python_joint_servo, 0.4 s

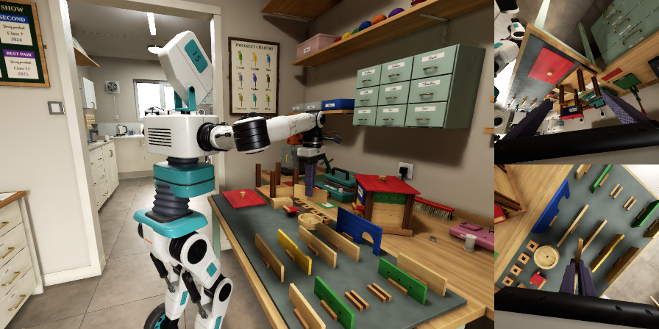R joints 82 126 -73 120 -81 97 89, 182 -549 982, -1 -1 -100, -100 6 1, 8. L joints 126 60 -118 104 141 -54 -47, 479 137 1095, 17 -71 -68, 97 23 0, 128. Torso joints 349. Base. Camera -559 -839 1240, 77 60 -20, 62 -79 0
right.servo_j([1.425, 2.192, -1.270, 2.096, -1.416, 1.690, 1.555])
right.gripper.move(0.008)
left.servo_j([2.205, 1.041, -2.062, 1.821, 2.453, -0.939, -0.826])
left.gripper.move(0.128)
torso.move(0.349)
base.move(0.000, 0.000, 0.000)

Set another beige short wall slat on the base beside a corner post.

right.servo_j([1.396, 1.831, -1.080, 2.163, -1.351, 1.810, 1.789])
right.gripper.move(0.000)
left.servo_j([2.205, 1.041, -2.062, 1.821, 2.454, -0.940, -0.827])
